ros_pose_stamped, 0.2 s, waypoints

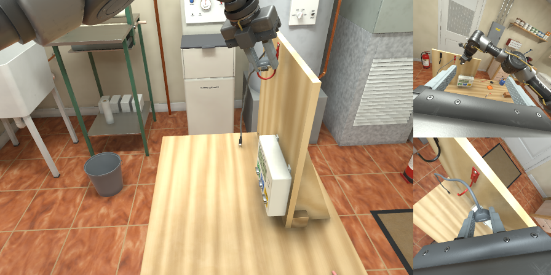R 786 -209 365, 43 -15 -89, 35 -88 32, 31. L 438 60 611, 59 -79 -17, -78 -61 13, 110. Camera 295 -626 619, 49 65 -59, 78 -62 -4
right_pose: {position: {x: 0.7856, y: -0.2089, z: 0.3652}, orientation: {x: 0.949, y: 0.212, z: 0.196, w: 0.123}}
right_gripper: {position: 0.0308}
left_pose: {position: {x: 0.4375, y: 0.0602, z: 0.6109}, orientation: {x: 0.703, y: -0.298, z: 0.556, w: 0.328}}
left_gripper: {position: 0.1100}

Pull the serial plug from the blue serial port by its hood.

right_pose: {position: {x: 0.7846, y: -0.2097, z: 0.3651}, orientation: {x: 0.949, y: 0.213, z: 0.196, w: 0.123}}
right_gripper: {position: 0.0000}
left_pose: {position: {x: 0.4369, y: 0.0596, z: 0.6112}, orientation: {x: 0.703, y: -0.298, z: 0.556, w: 0.328}}
